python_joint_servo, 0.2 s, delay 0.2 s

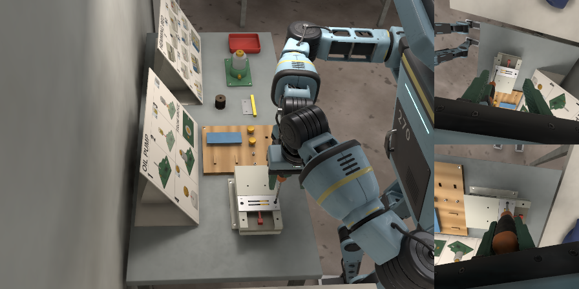R joints 104 9 -86 92 91 -94 63, 423 25 228, 0 -1 -100, -34 94 -1, 29. L joints 116 38 -82 99 -74 100 154, 453 164 347, 0 -9 -100, 100 0 0, 60. Torso joints 496. Base. Camera 667 791 1193, -5 -66 -75, -100 5 3
right.servo_j([1.819, 0.157, -1.502, 1.608, 1.594, -1.648, 1.106])
right.gripper.move(0.029)
left.servo_j([2.023, 0.668, -1.424, 1.730, -1.296, 1.739, 2.689])
left.gripper.move(0.060)
torso.move(0.496)
base.move(0.000, 0.000, 0.000)

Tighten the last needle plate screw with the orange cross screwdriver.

right.servo_j([1.815, 0.160, -1.497, 1.590, 1.594, -1.652, 0.148])
right.gripper.move(0.000)
